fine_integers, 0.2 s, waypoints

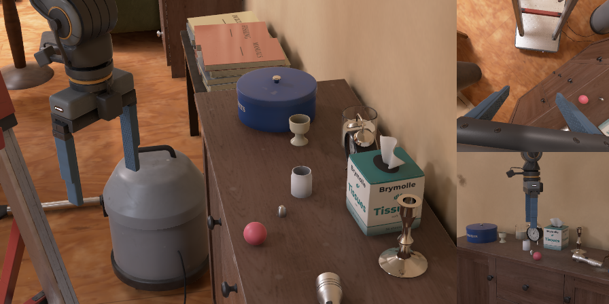R 511 -12 264, 0 0 -100, 3 100 0, 112. Camera 1292 -695 903, -53 68 -51, 80 60 -4
51127,-1244,26416,-504,-31399,64,11159

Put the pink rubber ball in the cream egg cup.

52620,3107,24405,-1326,-31374,64,7160
